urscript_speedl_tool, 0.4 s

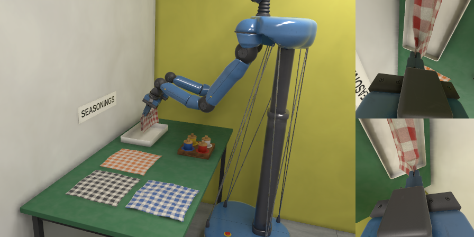R -123 619 2142, -41 90 14, -86 -43 26, 2. L -180 623 1954, -41 90 13, 86 43 -27, 3. Base. Camera 1614, 1 31 95, 100 -4 0

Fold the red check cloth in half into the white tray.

speedl(in_tool([0.000, 0.001, 0.000, 0.00, 0.00, 0.00]), a=5) # right
rq_move(248) # right
speedl(in_tool([0.000, 0.000, 0.000, 0.00, 0.00, 0.00]), a=5) # left
rq_move(255) # left
set_base([0.000, -0.002, -0.002])
